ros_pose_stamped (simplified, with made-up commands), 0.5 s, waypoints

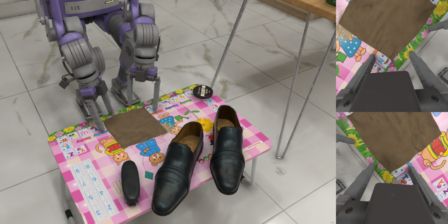R 459 -169 301, 16 18 -97, 74 -67 0, 80. L 457 -33 302, 16 -18 -97, -74 -67 0, 80. Camera 1243 -422 979, -66 41 -63, 52 85 1
right_pose: {position: {x: 0.4586, y: -0.1692, z: 0.3014}, orientation: {x: -0.907, y: -0.404, z: -0.111, w: 0.050}}
right_gripper: {position: 0.0799}
left_pose: {position: {x: 0.4570, y: -0.0329, z: 0.3020}, orientation: {x: 0.907, y: -0.404, z: 0.111, w: 0.050}}
left_gripper: {position: 0.0800}

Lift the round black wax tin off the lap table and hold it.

right_pose: {position: {x: 0.4496, y: -0.1742, z: 0.3610}, orientation: {x: -0.932, y: -0.335, z: -0.111, w: 0.087}}
left_pose: {position: {x: 0.4524, y: 0.0204, z: 0.3670}, orientation: {x: 0.919, y: -0.378, z: 0.101, w: 0.045}}
